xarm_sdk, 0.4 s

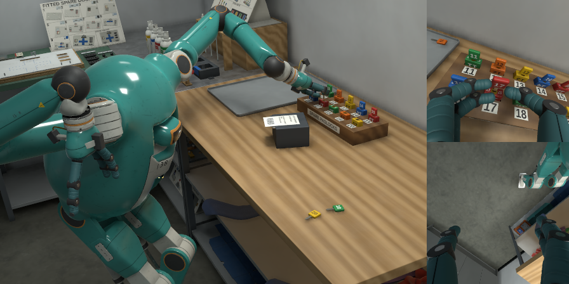R 202 -464 254, 0 0 -100, 0 100 0, 126, tips 0 -75 146, 12 74 147, -12 74 147. L 518 533 95, 63 52 -58, 74 -63 24, 16, tips 0 19 130, 12 -17 132, -12 -11 130. Base. Camera 807 -1254 818, -34 83 -45, 94 34 -8
right.set_servo_cartesian([202.4, -464.0, 253.9, 180.0, 0.0, 180.0])
right.set_gripper_position(850)
right.move_thumb(0.0, -74.9, 145.6)
right.move_index(11.5, 73.6, 146.7)
right.move_middle(-11.5, 73.6, 146.7)
left.set_servo_cartesian([517.5, 532.6, 94.8, 158.0, -51.1, 67.1])
left.set_gripper_position(106)
left.move_thumb(0.0, 18.6, 130.1)
left.move_index(11.5, -17.3, 131.7)
left.move_middle(-11.5, -11.1, 130.2)
base.move(0.0, 0.0, 0.0)

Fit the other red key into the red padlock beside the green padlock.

right.set_servo_cartesian([202.4, -464.1, 253.9, 180.0, 0.0, 180.0])
left.set_servo_cartesian([518.2, 532.9, 87.8, 159.9, -50.7, 62.2])
left.set_gripper_position(3)
left.move_thumb(0.0, 15.4, 128.5)
left.move_index(11.5, -12.8, 129.9)
left.move_middle(-11.5, -11.4, 130.4)
base.move(0.2, -0.1, 0.0)
